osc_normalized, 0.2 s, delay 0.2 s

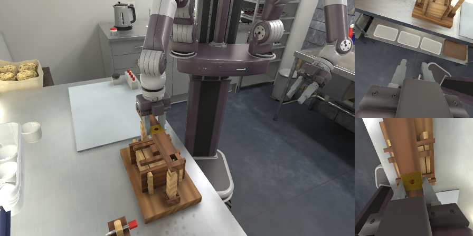R 511 -312 219, 0 0 -100, 37 -93 0, 40. L 396 205 273, 31 -59 -75, -89 -46 0, 36. Base. Camera 1088 -285 673, -81 7 -58, 5 100 4

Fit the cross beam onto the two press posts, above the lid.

[-0.053, -0.019, -0.002, 0.000, 0.000, 0.000, 0.99, -0.001, 0.002, 0.000, 0.000, 0.000, 0.000, 0.24, 0.000, 0.000, 0.000]
